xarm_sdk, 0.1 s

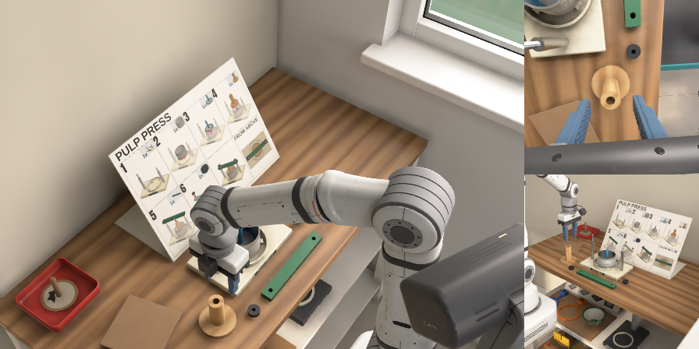R 423 70 946, 0 -1 -100, -100 -3 1, 50. Base. Camera -70 598 2061, 40 -54 -74, -80 -60 1
arm.set_servo_cartesian([422.6, 69.6, 946.0, 179.7, -0.5, -88.5])
arm.set_gripper_position(383)
base.move(0.0, 0.0, 0.0)

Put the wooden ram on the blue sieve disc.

arm.set_servo_cartesian([423.6, 86.6, 922.8, 179.6, -0.1, -88.5])
base.move(0.1, -0.1, 0.0)
